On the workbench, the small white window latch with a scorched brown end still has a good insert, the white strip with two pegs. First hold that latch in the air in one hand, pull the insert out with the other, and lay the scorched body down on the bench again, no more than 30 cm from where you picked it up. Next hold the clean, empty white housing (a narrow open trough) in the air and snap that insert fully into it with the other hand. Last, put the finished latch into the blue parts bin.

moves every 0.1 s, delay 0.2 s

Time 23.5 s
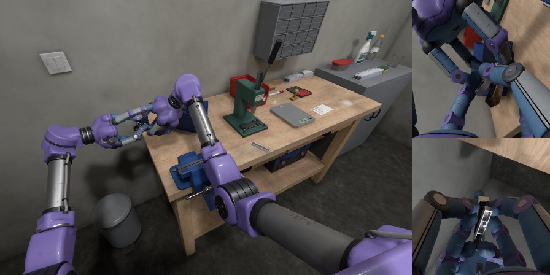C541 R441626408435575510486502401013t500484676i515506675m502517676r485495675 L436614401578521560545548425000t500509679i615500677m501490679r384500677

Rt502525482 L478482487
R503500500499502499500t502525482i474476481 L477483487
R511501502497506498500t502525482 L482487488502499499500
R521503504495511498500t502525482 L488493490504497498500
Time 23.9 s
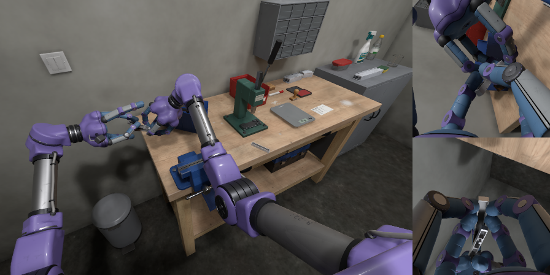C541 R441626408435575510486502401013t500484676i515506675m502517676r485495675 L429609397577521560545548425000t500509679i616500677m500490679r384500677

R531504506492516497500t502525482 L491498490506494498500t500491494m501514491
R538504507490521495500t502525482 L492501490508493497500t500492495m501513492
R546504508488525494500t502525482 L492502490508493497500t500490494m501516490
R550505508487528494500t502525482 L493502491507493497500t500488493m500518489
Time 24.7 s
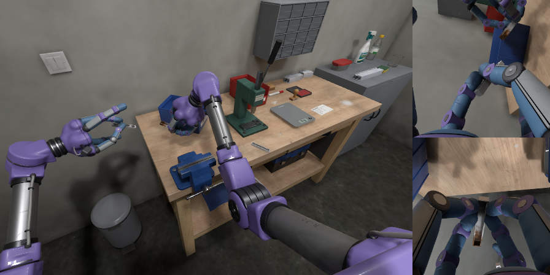C541 R470629414453586521436483425013t500484676i515506675m502517676r485495675 L420605389569507572558555440000t500508679i616500677m500490679r384500677

R551509506488531493500t502525482 Lr499500500
R551511504488531494500t502525482 L500500500i501500500
R550512504489531494500t502525482
R548515503489530493500t502525482
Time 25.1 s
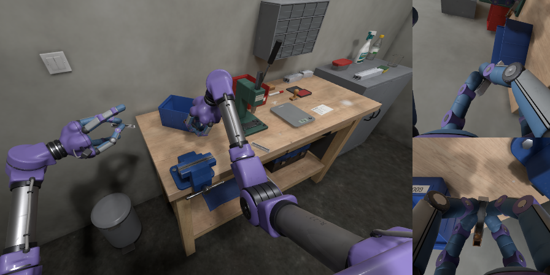C541 R493633417471593522409480464013t500484676i515506675m502517676r485495675 L420605388568505573559556441000t500509679i615500677m500490679r385500677

R545518503489530493500t502525482
R542521502489530494500t502525482
R538525500488530494500t502525482
R532527498489528494500t502525482
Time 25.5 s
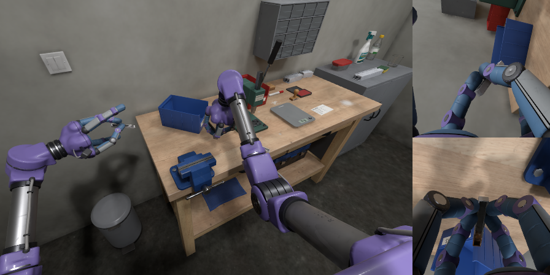C541 R514639418488598516401486510013t500484676i515506675m502517676r485495675 L419605388568505573559556441000t500509679i616500677m500490679r384500677

R526527498490524495500t502525482
R519526497492519496500t502525482
R511525498495512497500t502525482
R505524499498506499500t502525482
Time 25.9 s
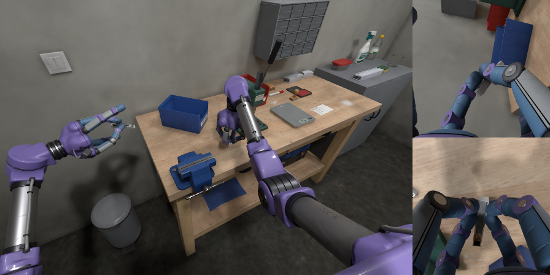C541 R528651417500600502413499550013t500484676i515506675m502517676r485495675 L419605388568505573559556441000t500509679i616500677m500490679r384500677

R502519500t502525482
R501513500t502525482
R499506500t502525482
Rt502525481
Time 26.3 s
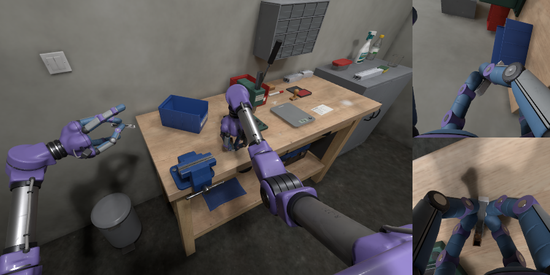C541 R532660416502600497420503560013t500484676i515506675m502517676r485495675 L419605388568505573559556441000t500509679i616500677m500490679r384500677

Rt502525482
R500501499t502525482
Rt502525482
R500502500t501516490i483486489m492479487r518512489
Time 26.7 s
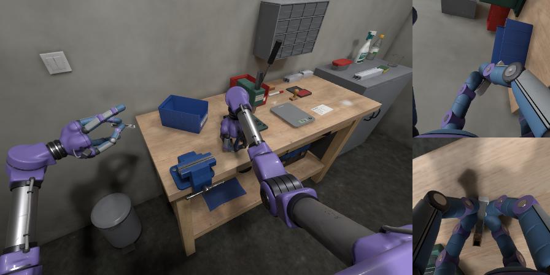C541 R532662416502600497420503559013t500484676i515506675m502517676r485495675 L419605388568505573559556441000t500509679i616500677m500490679r384500677

Rt500503499i497497499m498496499r503503499
Rt500498500i502500500m500502500r498500500
R500503499t500497499i504500500m499504500r496501500
R499503499t500492500i509498501m499509501r490503501
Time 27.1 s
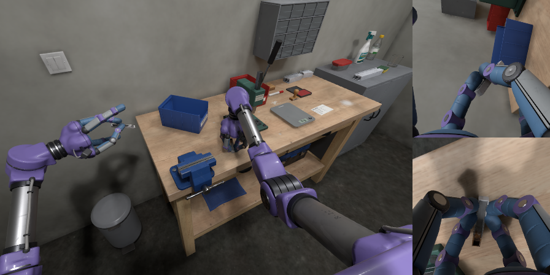C541 R532662417502600497420503559015t500482677i516507676m503517676r485494676 L419605388568505573559556441000t500509679i616500677m500490679r384500677

R499500500t500487501i514495502m498514502r485505502
R500497500t500485503i516495503m497516504r484506503
R500494500t500492502i514494503m497515504r485506503
R500488500t500499501i504497501m498512503r495503502
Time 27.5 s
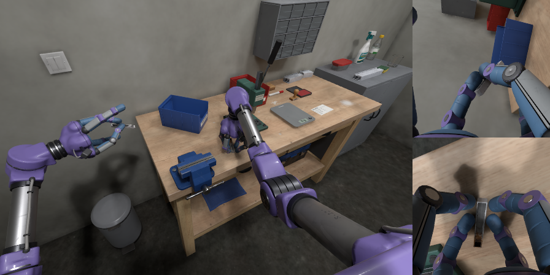C541 R532661416502600497420503559034t500472677i526504677m502525676r474497676 L419605388568505573559556441000t500509679i616500677m500490679r384500677

R500481500i499498501m500501501r501501501
R501477501500503500500m501496499
R502478502501510501500m501495499r503499500
R503481503503518502500m500497500
